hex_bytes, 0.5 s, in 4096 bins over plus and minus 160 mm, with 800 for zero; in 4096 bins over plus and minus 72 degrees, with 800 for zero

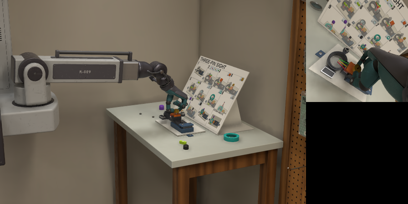R 103 665 2145, -5 100 -5, 91 7 41, 4, tips 17 30 104, 18 64 105, 7 32 69, -8 29 64, -17 31 57. Base. Camera 733, 0 28 96, 100 0 0

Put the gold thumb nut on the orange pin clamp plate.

7FF80884A800800800F537F97B88237F28548288008008007FD7F78137E88037F1800800800
